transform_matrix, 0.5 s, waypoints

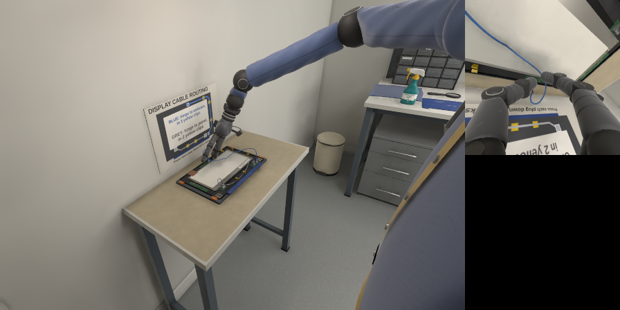R 917 -272 889, 19 43 -88, -54 79 27, 51, tips 0 -22 177, 15 6 175, -15 97 175. Base. Camera 164 329 1468, 61 -59 -52, -72 -70 -5
matrix: -0.818 -0.544 0.187 0.917 -0.429 0.794 0.431 -0.272 -0.382 0.272 -0.883 0.889; gripper: 0.051; thumb: 0.000 -0.022 0.177; index: 0.015 0.006 0.175; middle: -0.015 0.097 0.175
base: 0.000 0.000 0.000

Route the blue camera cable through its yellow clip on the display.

matrix: -0.765 -0.612 0.199 0.914 -0.535 0.777 0.333 -0.266 -0.358 0.149 -0.922 0.880
